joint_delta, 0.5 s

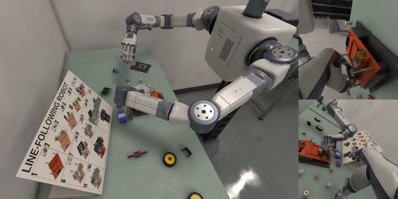R joints 49 59 -42 103 108 -58 -41, 537 -197 188, 12 32 -94, 35 87 34, 96, tips 15 -12 123, 21 106 124, 4 106 125, -13 107 122, -28 104 102. L joints 68 17 -79 61 126 -90 -157, 523 -19 64, 1 -71 -70, 100 1 0, 21, tips 15 -22 124, 15 -69 125, 6 -45 63, -10 -43 56, -22 -42 51. Torso joints 721. Base. Camera 646 549 657, -20 -65 -73, -97 25 4

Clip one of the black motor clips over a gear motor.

R500499500497501499498500t500500500i500500500m500500500r500500500l500500500 L489492499481492500484484t505460484i507538482m500500501r500500501l501501500 B500500500
